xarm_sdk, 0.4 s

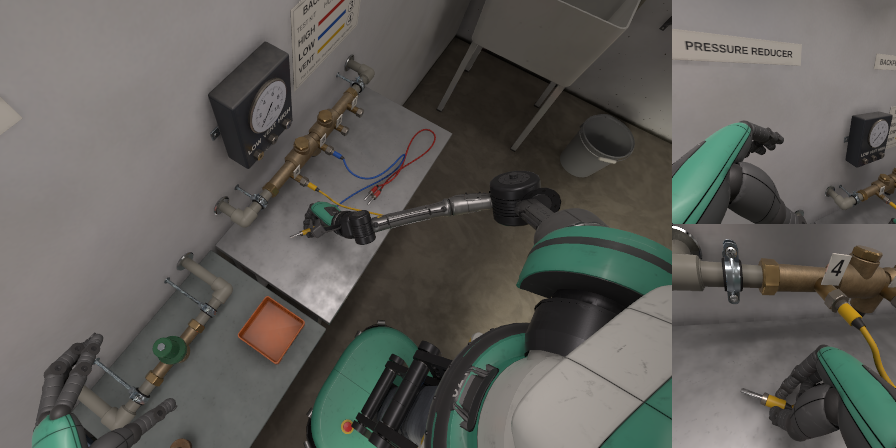R 504 -214 29, 24 34 -91, 81 -58 0, 2, tips 15 34 125, 16 57 126, 6 44 69, -10 40 61, -21 40 55. L 458 224 488, 21 -73 -65, -91 9 -40, 96, tips 15 12 123, 21 -106 124, 4 -106 125, -13 -107 122, -28 -104 102. Base. Camera 273 119 990, 17 -37 -91, -83 -55 7
right.set_servo_cartesian([503.7, -214.4, 29.3, -179.9, -24.5, 54.4])
right.set_gripper_position(17)
right.move_thumb(14.9, 33.8, 124.7)
right.move_index(16.1, 57.3, 126.1)
right.move_middle(6.2, 44.0, 69.0)
right.move_ring(-9.8, 40.2, 60.8)
right.move_little(-21.0, 39.8, 55.4)
left.set_servo_cartesian([457.8, 223.7, 488.3, -148.2, -40.2, -117.6])
left.set_gripper_position(850)
left.move_thumb(15.0, 12.0, 123.1)
left.move_index(21.1, -105.6, 124.2)
left.move_middle(4.0, -106.2, 125.3)
left.move_ring(-12.6, -106.9, 121.5)
left.move_little(-28.1, -104.4, 102.2)
base.move(0.0, 0.0, 0.0)

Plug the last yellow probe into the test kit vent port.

right.set_servo_cartesian([496.6, -230.9, 21.0, -179.7, -23.7, 59.6])
right.set_gripper_position(0)
right.move_thumb(15.3, 43.2, 121.7)
right.move_index(17.5, 47.9, 123.0)
right.move_middle(6.3, 44.1, 64.3)
right.move_ring(-9.8, 41.1, 58.2)
right.move_little(-21.3, 40.8, 52.1)
left.set_servo_cartesian([457.9, 223.5, 488.2, -148.2, -40.2, -117.6])
base.move(0.1, 0.0, 0.0)
